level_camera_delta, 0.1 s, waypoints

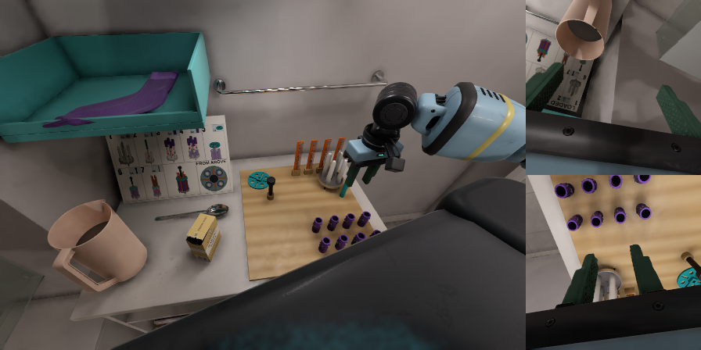R 251 393 371, -1 100 1, -98 0 -21, 39. L -449 211 107, -16 91 39, -93 0 -37, 110. Base. Camera 642, 0 71 70, 100 0 0

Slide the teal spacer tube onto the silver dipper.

R500500500500500500500 L500500499 B496459477
